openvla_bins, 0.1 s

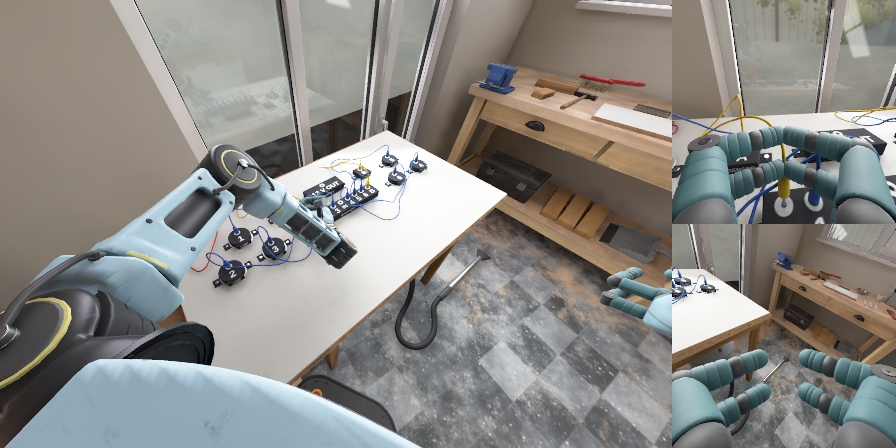R 531 91 389, 36 -42 83, 92 2 -38, 25, tips 19 -21 109, 19 21 109, -19 21 109, -19 -21 109. L -99 -70 697, -50 -63 60, 87 -38 32, 0, tips 19 4 108, 19 -5 108, -19 -6 108, -19 6 108. Base. Head 22 50. Camera 591, 0 -64 -76

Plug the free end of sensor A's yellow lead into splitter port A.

128 128 128 128 128 128 58 128 128 128 128 128 128 128 128 128 128 128 128 128 129 127 128 128 128 0 128 128 128 128 128 128 128 128 128 128 128 128 128 128 128 128 128
